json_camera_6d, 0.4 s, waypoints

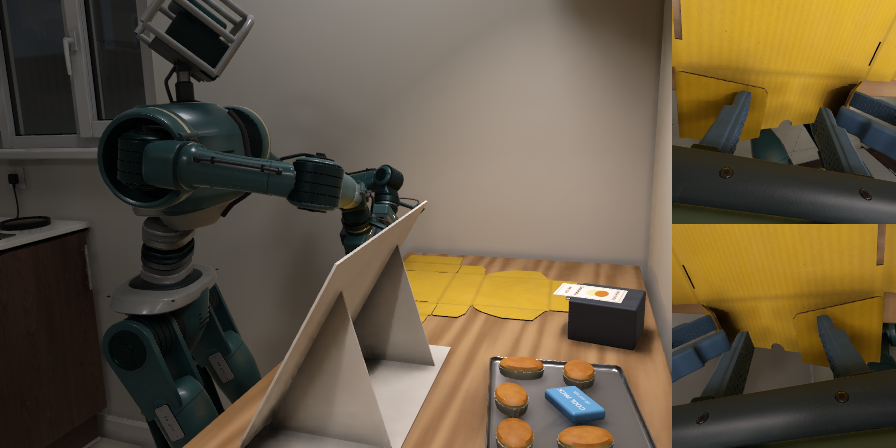R 77 101 1402, 21 77 60, -29 64 -71, 60. L 111 81 1489, -12 96 -27, -33 -30 -90, 60. Base. Camera 431, -4 -98 -20
{"right": {"position": [0.077, 0.101, 1.402], "rotation": [0.934, 0.027, -0.355, -0.290, 0.636, -0.715], "gripper": 0.060}, "left": {"position": [0.111, 0.081, 1.489], "rotation": [0.937, 0.024, -0.349, -0.326, -0.295, -0.898], "gripper": 0.060}, "base": [0.000, 0.000, 0.000]}

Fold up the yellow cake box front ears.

{"right": {"position": [0.079, 0.123, 1.409], "rotation": [0.935, 0.031, -0.353, -0.285, 0.661, -0.695], "gripper": 0.060}, "left": {"position": [0.111, 0.105, 1.491], "rotation": [0.937, 0.019, -0.348, -0.324, -0.322, -0.890], "gripper": 0.060}, "base": [0.000, 0.000, 0.000]}
